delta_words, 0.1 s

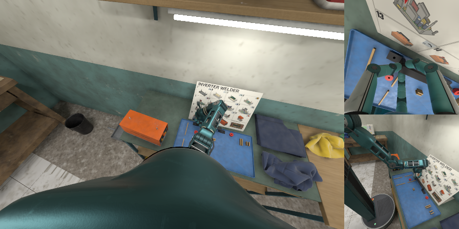R 203 757 409, 0 100 1, 95 0 -30, 13, tips 0 -9 147, 16 9 151, -15 9 151. Base. Camera 804, 0 84 54, 100 0 0

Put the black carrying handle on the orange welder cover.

R up 8 tipaway 1 open 9t500517489i461480467m538481468 B500500500
